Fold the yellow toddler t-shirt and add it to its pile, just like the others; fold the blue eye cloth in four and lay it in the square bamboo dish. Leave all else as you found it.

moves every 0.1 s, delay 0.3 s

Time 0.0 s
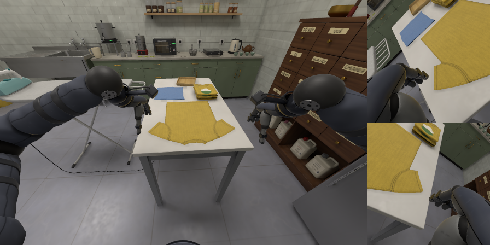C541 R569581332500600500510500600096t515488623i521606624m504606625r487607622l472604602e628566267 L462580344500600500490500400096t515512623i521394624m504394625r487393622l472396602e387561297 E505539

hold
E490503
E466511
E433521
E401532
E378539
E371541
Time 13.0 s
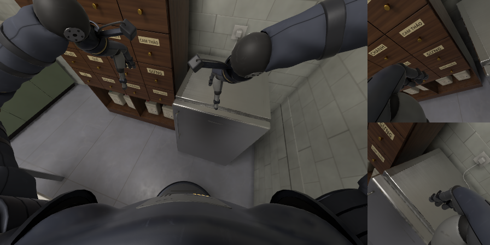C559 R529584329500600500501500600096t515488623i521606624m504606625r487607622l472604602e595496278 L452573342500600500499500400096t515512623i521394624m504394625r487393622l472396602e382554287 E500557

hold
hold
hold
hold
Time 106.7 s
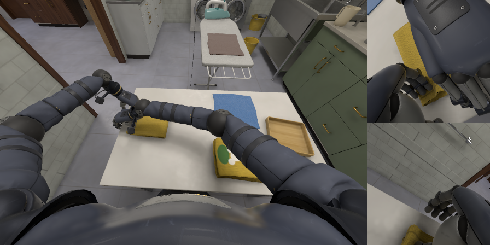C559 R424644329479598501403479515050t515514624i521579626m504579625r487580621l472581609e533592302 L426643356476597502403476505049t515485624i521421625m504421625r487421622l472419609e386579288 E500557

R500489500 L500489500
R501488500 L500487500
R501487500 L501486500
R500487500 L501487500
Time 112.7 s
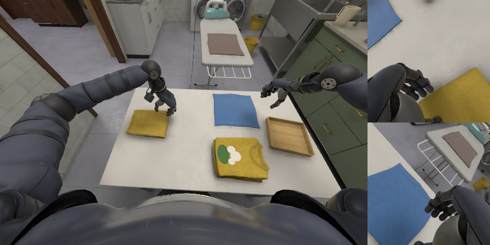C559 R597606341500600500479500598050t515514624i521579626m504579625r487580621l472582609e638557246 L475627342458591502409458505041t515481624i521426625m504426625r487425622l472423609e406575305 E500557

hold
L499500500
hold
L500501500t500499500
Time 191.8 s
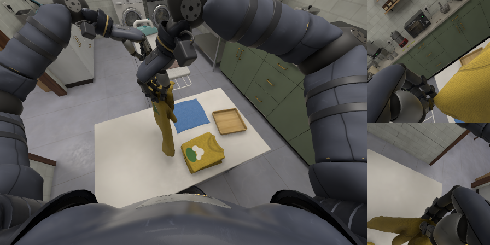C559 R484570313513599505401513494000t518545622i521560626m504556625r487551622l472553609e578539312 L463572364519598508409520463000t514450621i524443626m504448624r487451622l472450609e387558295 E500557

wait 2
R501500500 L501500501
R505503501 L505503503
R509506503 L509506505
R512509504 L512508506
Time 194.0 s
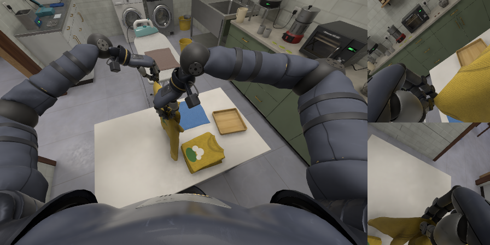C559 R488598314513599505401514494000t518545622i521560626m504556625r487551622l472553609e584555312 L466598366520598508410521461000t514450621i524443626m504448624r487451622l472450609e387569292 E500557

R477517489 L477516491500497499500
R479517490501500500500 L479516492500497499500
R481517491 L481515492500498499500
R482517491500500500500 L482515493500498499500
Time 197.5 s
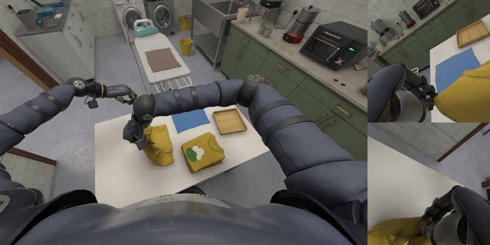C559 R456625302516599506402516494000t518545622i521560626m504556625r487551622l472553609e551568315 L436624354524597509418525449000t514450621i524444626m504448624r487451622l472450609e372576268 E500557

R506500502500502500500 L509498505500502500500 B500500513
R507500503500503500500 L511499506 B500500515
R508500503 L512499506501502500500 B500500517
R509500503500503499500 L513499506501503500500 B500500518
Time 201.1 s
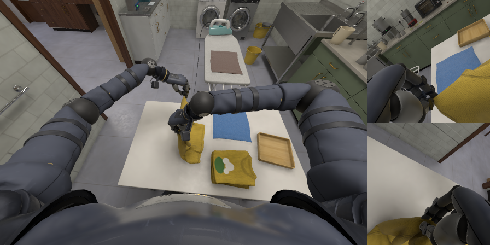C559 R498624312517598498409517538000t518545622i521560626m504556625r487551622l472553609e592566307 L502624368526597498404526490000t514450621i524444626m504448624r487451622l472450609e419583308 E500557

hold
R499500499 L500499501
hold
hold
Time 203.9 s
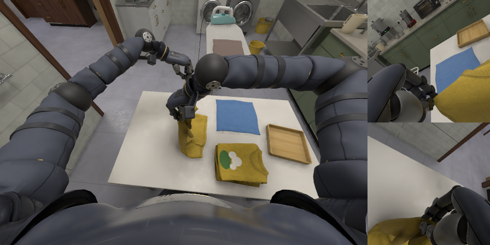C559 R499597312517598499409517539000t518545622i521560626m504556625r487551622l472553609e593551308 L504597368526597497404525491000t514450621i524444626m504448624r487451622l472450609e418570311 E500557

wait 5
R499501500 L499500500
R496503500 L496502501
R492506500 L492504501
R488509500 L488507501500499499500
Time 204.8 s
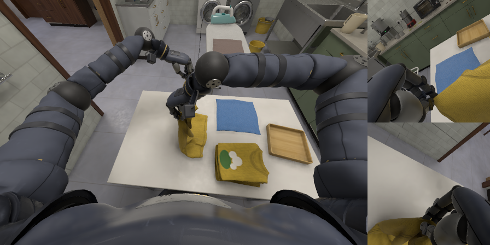C559 R499597312517598499409517539000t517545622i519560626m504556625r487551622l472553609e593550308 L504597368526597497404525491000t514450621i524444626m504448624r487451622l472450609e418570311 E500557

R486511500 L486509501
R484512500 L484510502499499499500
R482513501 L483511502499498500500
R481515501500501500500 L482513502
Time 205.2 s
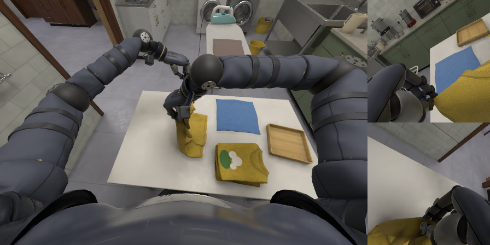C559 R496599313517598498409517539000t517545622i519560626m504556625r487551622l472553609e590552309 L501599368526596497404526490000t514450621i524444626m504448624r487451622l472450609e416571310 E500557

R480516501 L481514502500498499500
R478517500 L479516502
R477518500 L478516502499498498500
R476519501 L477517502
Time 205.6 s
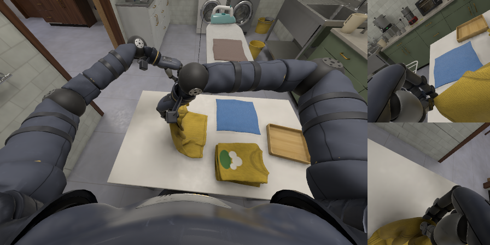C559 R489604313518598498410517539000t517545622i519560626m504556625r487551622l472553609e583555312 L495604369526596497404526488000t514450621i524444626m504448624r487451622l472450609e412574308 E500557

R476520501 L476518502499498499500
R475521500500501501500 L476519502500498499500
R475522501 L476520503500498499500
R475522501e476511501 L476520503499498498500e491506492
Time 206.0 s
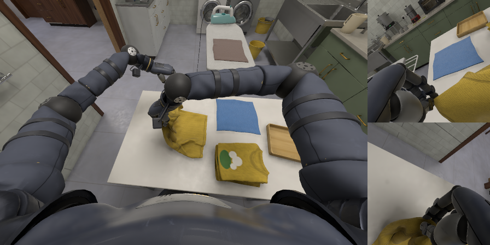C559 R480611314518598498410517540000t517545622i519560626m504556625r487551622l472553609e574559314 L486611370529596497405528485000t514450621i524444626m504448624r487451622l472450609e408578304 E500557

R475523500e475512500 L476521502
R474523500e476513499 L476521502500498498500
R475523500500500501500 L476521502
R475523500 L476521502499498499500
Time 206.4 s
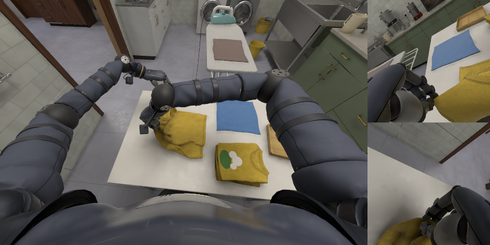C559 R470620315518598498410517540000t517545622i519560626m504556625r487551622l472553609e563564315 L476620371530595497406529482000t514450621i524444626m504448624r487451622l472450609e404582301 E500557

R476523500e478522494 L477521502499498498500
R476522500e479532490 L478521502
R476521500500500502500e480536487 L478520503500499499500
R477521500e480526488 L479518503500499499500
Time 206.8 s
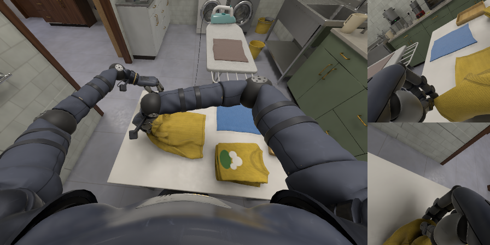C559 R459630316517599498410516541000t517545622i519560626m504556625r487551622l472553609e553570315 L466629371532595497407531480000t514450621i524444626m504448624r487451622l472450609e402585298 E500557

R478520500e479518489 L480518502499499498500
R478519500501499501500e480518488 L481517502
R479518500e481519487 L482516502500499499500
R481516500500500501500e482515488 L483514502500499499500
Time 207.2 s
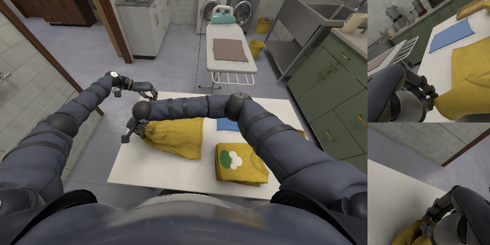C559 R449638316516599498410515541000t517545622i519560626m504556625r487551622l472553609e544582310 L456638372534594496408533478000t514450621i524444626m504448624r487451622l472450609e402588296 E500557

R483515499 L484513502500499499500
R485513499 L486511502500499499500
R486512499501500501500 L488510502
R488510499 L490508502
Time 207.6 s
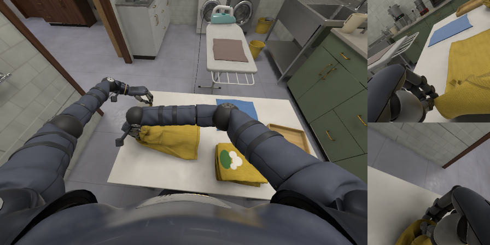C559 R441646317515599498410515540000t517545622i519560626m504556625r487551622l472553609e536588305 L448645373536593496409534476000t514450621i524444626m504448624r487451622l472450609e405590297 E500557

R490508499500500501500 L492506502500499500500
R494505499 L496502502
hold
hold
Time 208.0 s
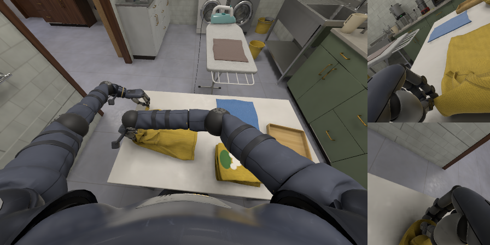C559 R435651318515599499410514540000t517545622i519560626m504556625r487551622l472553609e530590302 L443651373537593496409535476000t514450621i524444626m504448624r487451622l472450609e408591299 E500557

hold
Rt501519490i501482493m501494497r500501500 L499499500t504485492i496515493m500505497r500499500l500499500
Rt500507497i502489496m500498499r500504500l500504500 L497500500t502496498i497508496m500500499r500496500l500495500
Rt498492501i502498498m500504500r500510500l500507500 L496500500t501513503i498497499m500493501r500488500l499490500
Rt497489502i501501499r500507500l500507500 L496499500t501515504i498498500r500490500l500492500
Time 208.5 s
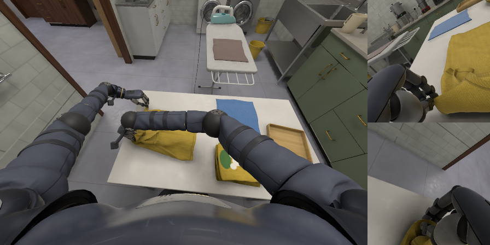C559 R433652318514599499410513540000t517545622i519560626m504556625r487551622l472553609e528591301 L442652373537593496410535475000t514450621i524444626m504448624r487451622l472450609e409590300 E500557

Rt498483502i500508500m500510501r501512500l500508500 L496500499t501523504i498489500m500491501r501488500l501491500
Rt499491502i500505501m500505501r500506500l500506500 L496501498t500510501i499496500m500495500r500496500l501495500
Rt500491500i500508500m500508500r500509500l501508500 L496501498t500511500i499490500m500489500r500491500l500492500
Rt500497500i500503500m500503500r500503500l500505500 L496501499t500501500i500498500m500496501r500497500l500495500
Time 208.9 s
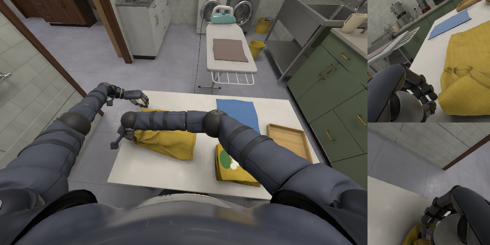C559 R433652317514599498409513540005t516539623i521558624m504559625r487559622l472559609e528591301 L440652373537593496410535475002t515459623i522442625m504443625r487442622l472441609e410590300 E500557

Rt500493500i500508500m500507500r500507500l500509500 L496502499t500509500i500491500m500490500r500491500l500490500
R500499500t500497500i500503500m500503500r500503500l500504500 L497501499t500503500i500497500m500497500r500497500l500495500
R500494500500500501500t500495500i500504500m500504500r500504500l500505500 L498495500500500501500t500507500i500494500m500493500r500493500l500493500
R500489499i500502500r500502500 L500489501500499502500t500503500i500497500m500497500r500497500l500497500
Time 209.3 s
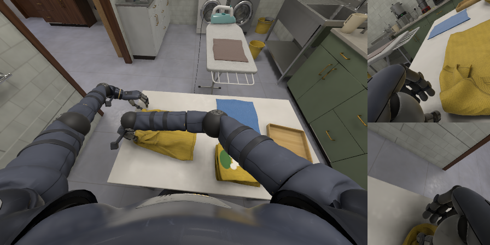C559 R433652317514599499409513540026t515527624i521567625m504568625r487568622l473568609e528591301 L438652373537593496410535475026t515474624i521433625m504433625r487433622l473432609e409590300 E500557

R501485499500500502500i500502500m500502500r500502500 L502484502500498503500t500504500i500496500m500496500r500496500l500496500
R501482499500500502500t500498500i500502500m500502500r500502500l500502500 L504482502500498504500l500497500
R501480499501500502500 L505479503500498505500
R501480499501500503500 L506479503500498505500t500502500i500498500m500498500r500498500l500498500
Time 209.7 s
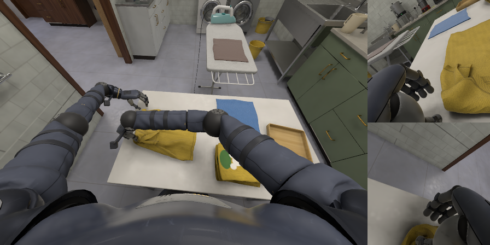C559 R433650317513599499409513540036t515522624i521572625m504572625r487573622l472575610e529590302 L437651373536593496409534474038t515480624i521427625m504426625r487426622l473424610e407590298 E500557

R502483499500500503500 L507480502500497505500i500499500e486490497
R503487498500500503500 L509484501499496505500m500499500e487489496
R505489496 L511487501499494504500
R509491495500499501500 L513489501499492504500t501500500m500501500r500501500l500501500
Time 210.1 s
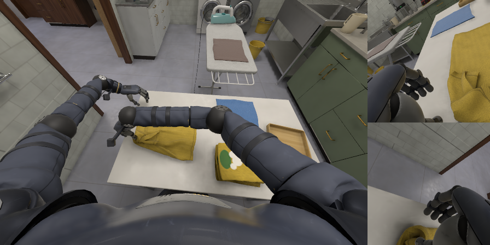C559 R433642317509600500409509540039t514520624i521574625m504574625r487575622l472576610e531588304 L439642374529596497408527471043t515482624i521424625m504424625r487424622l473421610e400588295 E500557

R514492493500499501500 L517491500499490504500
R519493492e521498506 L522492499499489503500t500499500
R524493490500499502500 L527492497498489503500i500501500
R528493488 L531492496498489503500
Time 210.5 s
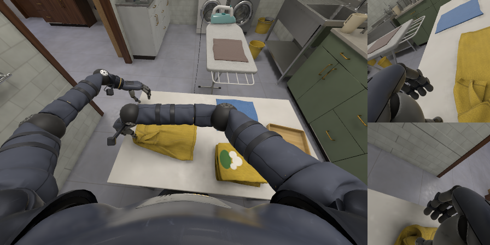C559 R435637315506600500408506540039t514520624i521574625m504574625r487575622l472576610e535588306 L443637375522597498409520463045t515483624i521424625m504423625r487423622l472421610e395584293 E500557

R532494487499499501500 L535493495499489503500m500501500
R535495486499499501500 L537494494499488503500t500499500m501500500r500501500l500501500
R537496486500499501500 L538494494498488503500t500495500i500503500m500501500
R538496486500500501500 L538495493498488503500t500499500i500501500
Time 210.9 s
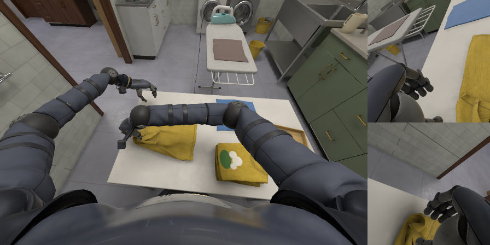C559 R445634311504600500408503539039t514520624i521574625m504574625r487575622l472576610e546588308 L454634374518598499416514448043t515482624i521424625m504424625r487423622l472422610e392582292 E500557

R537497487500500501500e537499498 L538497493498488504500m500501500e511491513
R535498488500499501500 L537498492499487504500t500501500m500501500r500501500l500501500
R532500490 L535498492499487503500
R530501491499498500500 L532500492499488502500i500501500
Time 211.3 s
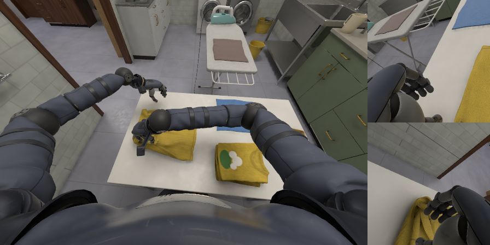C559 R461632305502600500408501538039t514520624i521574625m504574625r487575622l472576610e562590307 L470631371513599499425509434039t515479624i521426625m504425625r487424622l472422610e395579295 E500557

R529501492 L530501493499488502500
R528502493500498500500m500499500r500499500l500499500 L529503492499488502500t500499500r500501500l500501500
R527504494 L529504492500488502500m500501500
R527504494500499500500t501501500 L528504492500488502500m501500500
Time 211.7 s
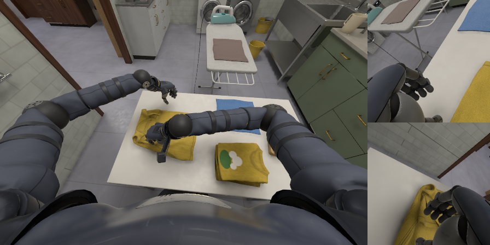C559 R475631300500600500407500537039t514520624i521574625m504574625r487575622l472576610e577589305 L484631367508600500438505422040t515481624i521426625m504426625r487425622l472423610e401578301 E500557

R526505494499498500500i500499500 L527504493500489502500m500501500
R525505495i499500500 L525505493500490502500m500500501
R524506496500499499500i500499500 L524506493500490502500i500501500m500501500e525504508
R522506496500499499500 L523506494500491501500
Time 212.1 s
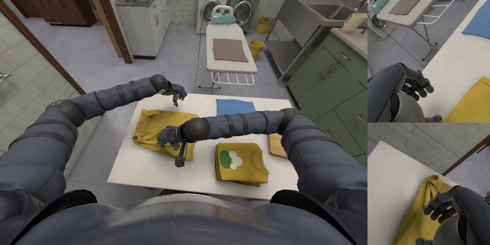C559 R487632298500600501406499535039t515520624i521574625m504573625r487574622l472576610e589589300 L497632364505600500453502412038t515480624i521426625m504426625r487426622l472424610e411581305 E500557

R520506496500498500500e521493489 L521505495500492501500
R519506497t500501500r500499500 L519506494499492502500t500499500r500501500l500501500
R517506498m500499500 L518506495499493502500
R515506498 L516506496500494501500
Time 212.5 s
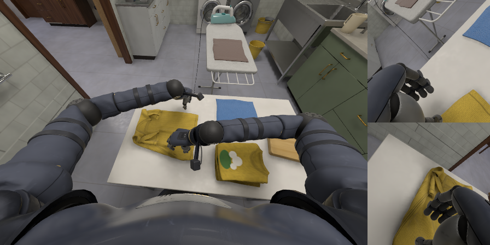C559 R497635295500600500406500533038t515521624i521573625m504573625r487574622l472576610e600588295 L507634361503600501467502406038t515480624i521427625m504427625r487426622l472424610e422584308 E500557

R513505498500499500500 L513505496500494501500
R511504498 L510504496500495501500
R506502499 L506502498
hold
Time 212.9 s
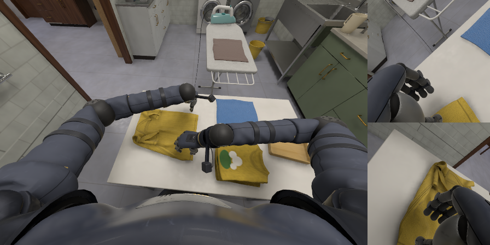C559 R504637294500600500405500532036t515521624i521573625m504572625r487573622l472576610e608586290 L515637359501600500477500403037t515479624i521427625m504427625r487427622l472425610e431586309 E500557

hold
hold
hold
R499502501500499500500 L500502498
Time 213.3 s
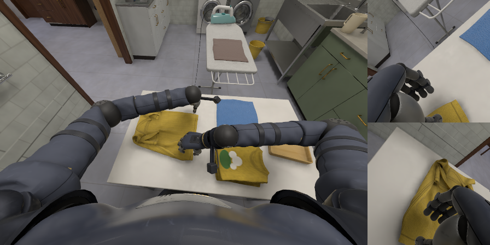C559 R507638294500600500405500531036t515521624i521573625m504572625r487573622l472576610e611585287 L518638358500600500481500402037t515479624i521427625m504427625r487427622l472425610e435587309 E500557

R498505502500498500500 L500505497
R497508503500498500500 L499509496501501500500
R496510504500498501500 L499510496
R495512504500497501500 L499512495501502500500
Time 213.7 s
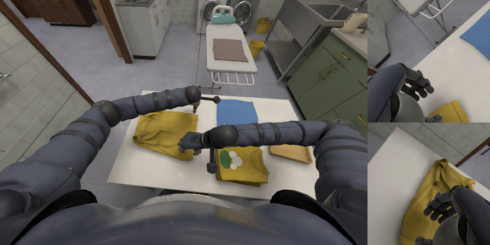C559 R507639294500600500405500530036t515521624i521573625m504572625r487573622l472576610e611585287 L518638358500600500481500402037t515479624i521427625m504427625r487427622l472425610e435587309 E500557

R496513504500496501500 L499513495
R496513504500496501500 L499514496
R496514504500497501500 L500514497501501499500
R497515503500497501500 L500515496501502499500e498504497
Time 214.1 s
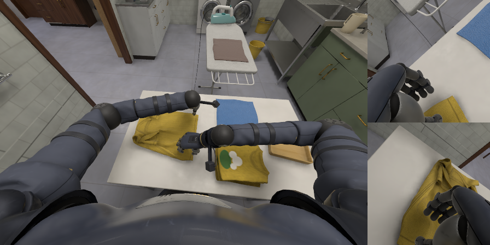C559 R506643296499600500404499527036t515521624i521573625m504572625r487573622l472576610e609586288 L517643356500600501479501402037t515479624i521427625m504427625r487427622l472425610e434590308 E500557

R498515502501496501500 L499515497501502500500
R499514500 L500514499
R500514499500499500500 L500514499500501500500
R501513500 L500512500
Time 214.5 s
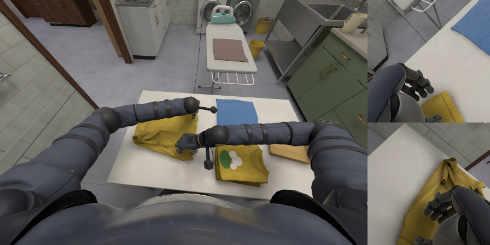C559 R504649297498600500402498522036t515521624i521573625m504572625r487573622l472576610e607588288 L517649355501600502477502403037t515479624i521427625m504427625r487427622l472425610e433593306 E500557

R500511501 L500511500
R500509500 L500509500
R500507500 L500507500
R500505500 L500504500
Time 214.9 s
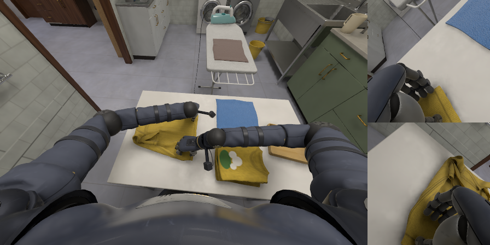C559 R504655297498600500402498519036t515521624i521573625m504572625r487573622l472576610e607590288 L517655355500600502476502403037t515479624i521427625m504427625r487427622l472425610e434595305 E500557

hold
hold
R500504500t500502500i500498500m500499500r500498500l500497500 L499502500r500503500l500503500
Rt501506499i500497500m500498500r500495500l500494500 L499502499t501494499i500503500m500502500r500506500l500506500
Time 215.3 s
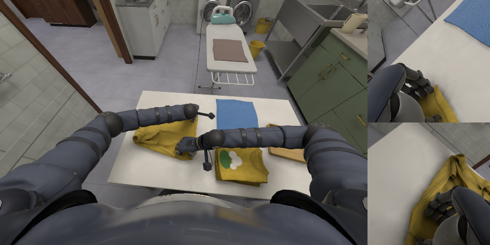C559 R503658298497600501402497519036t515521624i521573625m504572625r487573622l472576610e606591288 L517658355500600503476503403036t514479624i521427625m504427625r487427622l472425610e435596305 E500557

R499504501t501516497i499492499m500496499r500495500 L499502499t502485497i500508499m500504499
Rt502525493i499488497m500493498r500496500l500496500 L499502499t503476493i500513497m500506498
R499503500t502526492i499486496m500492498r500497500l500497500 L499501499t503475492i500514496m500508498r500503500l500503500
R499502500i500490497m500493499r500496500l500496500 L499501498i500511497m500507499r500504500l500504500
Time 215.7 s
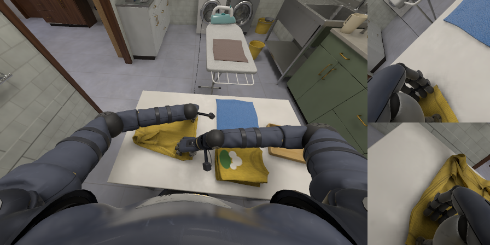C559 R503658298498600501402498519034t515522624i521571625m504571625r487571622l472573610e606591288 L517658355500600502476503403035t514477624i521428625m504428625r487430622l472428610e434596305 E500557

R499501500t501507498m500495500r500495500l500495500 L500500498t500493498m500505500r500504500l500504500
R499501500t501505499i500494499r500495500l500495500 L500500498t500495499m500504500r500504500l500504500
R499501500t501504499 Lt500496499i499507499r500504500l500504500
R499501500i500493499m501497500r500497500l501497500 L499500499t500496499r500504499l500504500
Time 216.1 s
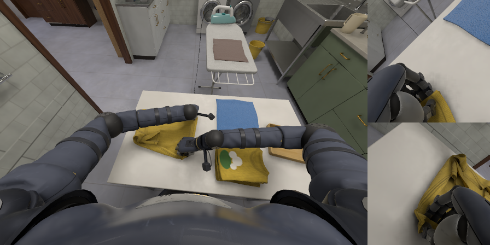C559 R503658298497600500402497519002t516545619i520561623m504563623r488565622l472568610e605592288 L517658354500600503476503403002t517455618i521440623m504436623r487435622l472433610e434597304 E500557

R499501500t500504499r500497500l501497500 L499500499t500497499m500502500
R498501501t500507497i500492498m500496499 L499501499t500495499i500507498m500503500r500502500l501502500
Rt501509497r500498500l500498500 L500501498t500494498i500508498r500502500l501502500
R499502500t501512495i500491497m500496499 Lt501490496i500510497m500503499r500502500
